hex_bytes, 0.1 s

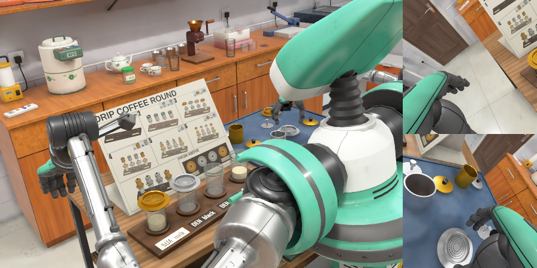R 278 626 1370, 0 100 1, -99 0 15, 69, tips 15 5 124, 24 89 126, 6 89 125, -10 40 66, -21 39 60. L -269 442 653, 0 100 0, 63 0 -78, 96, tips 15 12 123, 21 -106 124, 4 -106 125, -13 -107 122, -28 -104 102. Base. Camera 685, -3 43 90, 100 7 0

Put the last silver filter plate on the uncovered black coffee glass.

80180084F8008008005068008148008007F3800800800800800800800800800800800800800800800800000800800800800800800800800800800800800800800800800800800
